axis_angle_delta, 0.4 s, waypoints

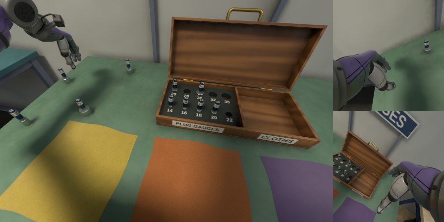R 390 -352 403, 0 0 -100, 100 0 0, 96, tips 15 -12 123, 21 106 124, 4 106 125, -13 107 122. L 614 435 117, 0 -1 -100, -95 -31 0, 42, tips 15 -18 125, 21 -75 126, 4 -75 126, -13 -76 122. Base. Head 9 49. Camera 184 12 384, 65 10 -75, 15 -99 0

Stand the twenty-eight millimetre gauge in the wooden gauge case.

right position: 0.0 0.0 0.0
left position: 0.8 9.9 -1.3; rotation: 0.24 -0.07 0.97 2.7; gripper: 4.2; thumb: 0.0 0.0 0.0; index: 0.0 0.0 0.0; middle: 0.0 0.0 0.0
